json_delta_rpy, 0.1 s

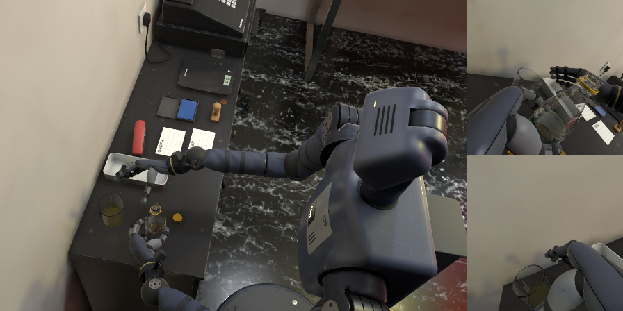R 600 -204 128, 44 73 -53, 87 -49 4, 96, tips 15 -12 123, 21 103 125, 4 105 126, -13 103 122, -28 100 105. L 501 -110 102, -24 -91 -35, -97 26 0, 52, tips 15 -12 124, 24 -78 125, 6 -79 125, -10 -43 56, -22 -42 51. Camera 348 472 1281, -3 -60 -80, -98 -14 14

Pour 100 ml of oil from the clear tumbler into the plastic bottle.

{"right": {"position": {"x": -6.7, "y": 2.8, "z": 12.7}, "rotation": {"roll": -3.3, "pitch": 0.9, "yaw": 1.9}, "little": {"little_x": 0.6, "little_y": 1.1, "little_z": -0.8}}, "left": {"grip": 0.39}}
